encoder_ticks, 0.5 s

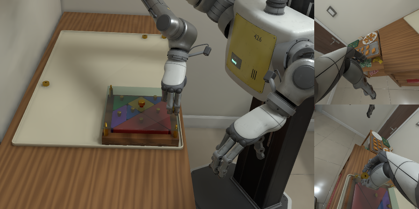R joints 110 42 -91 120 -106 47 -117, 442 75 140, 0 1 -100, 64 77 0, 18, tips 16 33 134, 26 68 135, 7 68 135, -11 47 60. L joints 50 121 -44 141 84 -50 53, 472 424 234, 0 0 -100, -100 0 0, 104, tips 9 10 133, 25 -112 135, 6 -113 135, -11 -113 131. Torso joints 627. Base. Camera 943 894 810, -39 -72 -57, -90 43 6
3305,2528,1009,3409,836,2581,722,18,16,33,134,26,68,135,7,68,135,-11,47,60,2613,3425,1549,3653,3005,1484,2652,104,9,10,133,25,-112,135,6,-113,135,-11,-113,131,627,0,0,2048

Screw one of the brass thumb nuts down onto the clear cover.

3285,2485,1010,3390,798,2577,740,4,14,45,130,25,62,133,7,63,133,-11,46,61,2613,3425,1549,3653,3005,1485,2651,104,9,10,133,25,-112,135,6,-113,135,-11,-113,131,627,0,0,2048
